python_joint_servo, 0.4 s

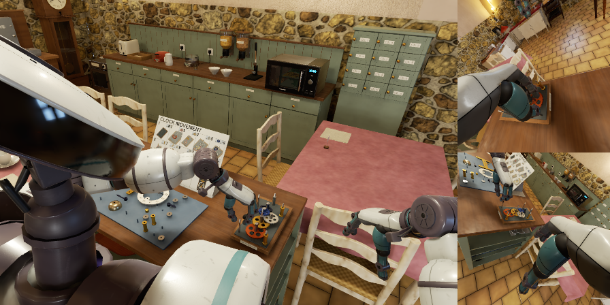R joints 10 55 26 124 75 -89 -10, 495 -455 251, 0 0 -100, 87 50 0, 119, tips 21 -14 152, 30 130 154, 6 130 155. L joints 74 32 -71 105 69 -60 -10, 623 -80 132, 7 -2 -100, -24 97 -3, 19, tips 21 -38 153, 34 -77 155, 9 -77 155. Torso joints 542. Base. Camera -108 -245 837, 83 25 -50, 30 -95 3
right.servo_j([0.176, 0.951, 0.450, 2.163, 1.311, -1.558, -0.176])
right.gripper.move(0.119)
right.move_thumb(0.021, -0.014, 0.152)
right.move_index(0.030, 0.130, 0.154)
right.move_middle(0.006, 0.130, 0.155)
left.servo_j([1.284, 0.552, -1.233, 1.838, 1.213, -1.047, -0.178])
left.gripper.move(0.019)
left.move_thumb(0.021, -0.038, 0.153)
left.move_index(0.034, -0.077, 0.155)
left.move_middle(0.009, -0.077, 0.155)
torso.move(0.542)
base.move(0.000, 0.000, 0.000)

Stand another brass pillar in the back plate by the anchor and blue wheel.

right.servo_j([0.176, 0.953, 0.447, 2.163, 1.309, -1.559, -0.175])
left.servo_j([1.262, 0.729, -1.194, 1.873, 1.413, -1.055, -0.419])
